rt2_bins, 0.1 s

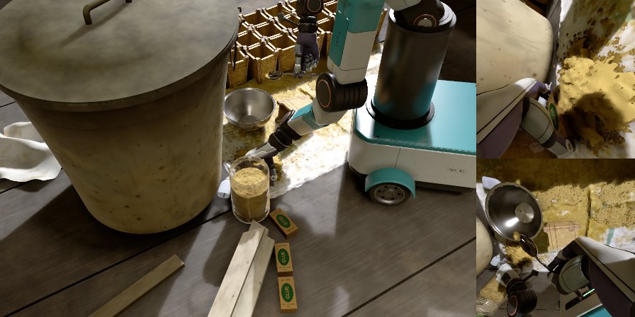R 318 -105 227, 3 95 -30, -10 -29 -95, 0, tips 17 41 121, 24 54 121, 7 54 122, -8 29 64, -17 31 56. L 403 188 20, -1 50 -87, -100 -1 0, 87, tips 15 5 122, 24 -99 120, 7 -96 123, -8 -29 66, -17 -31 58. Camera 184 1193 1204, 18 -67 -72, -98 -21 -4

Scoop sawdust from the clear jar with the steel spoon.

0 128 128 128 128 128 128 255 128 128 128 128 128 128 128 128 128 128 128 128 128 128 128 128 128 128 128 128 128 56 128 128 128 128 128 128 128 128 128 128 128 128 128 128 128
